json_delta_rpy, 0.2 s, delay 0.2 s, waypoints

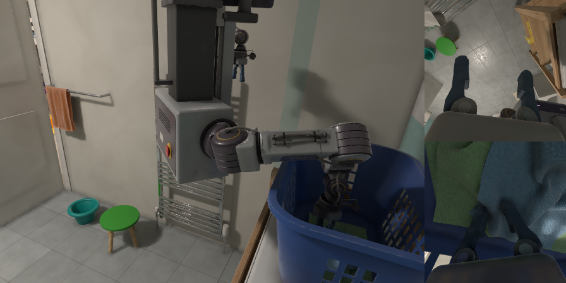R 389 -250 928, 0 0 -100, -13 -99 0, 20. L 353 369 1324, 0 0 -100, 0 -100 0, 72. Base. Camera -236 -743 1517, 36 85 -39, 93 -37 4

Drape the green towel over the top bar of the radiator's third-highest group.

{"right": {"position": {"x": 2.7, "y": 0.4, "z": 13.7}, "rotation": {"roll": 0.1, "pitch": 0.0, "yaw": 0.0}, "grip": 0.49}, "base": {"forward": -0.1, "left": 0.2, "turn_left": 0.0}}
